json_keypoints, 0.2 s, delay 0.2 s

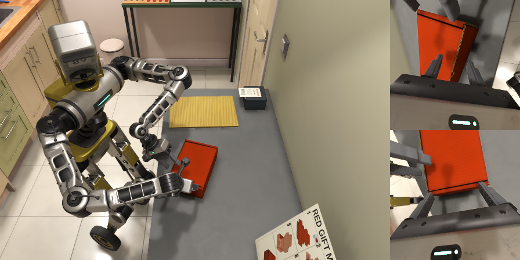R 510 -102 91, -8 57 -82, 99 14 0, 104. L 422 -26 77, 61 9 -79, -78 -10 -61, 56. Base. Camera 824 -672 1053, -29 64 -71, 91 42 0
{"right": {"points": [519.2, -170.1, 189.6, 448.0, -110.4, 91.4, 571.0, -93.0, 91.4]}, "left": {"points": [349.0, -36.6, 171.5, 392.4, -30.0, 53.5, 451.7, -22.2, 100.1]}, "base": [0.0, 0.0, 0.000]}

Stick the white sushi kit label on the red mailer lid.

{"right": {"points": [519.8, -169.7, 234.7, 448.3, -110.1, 136.7, 571.3, -92.9, 136.1]}, "left": {"points": [349.4, -36.4, 216.8, 392.7, -29.7, 98.9, 452.0, -21.9, 145.4]}, "base": [-0.1, 0.0, 0.000]}
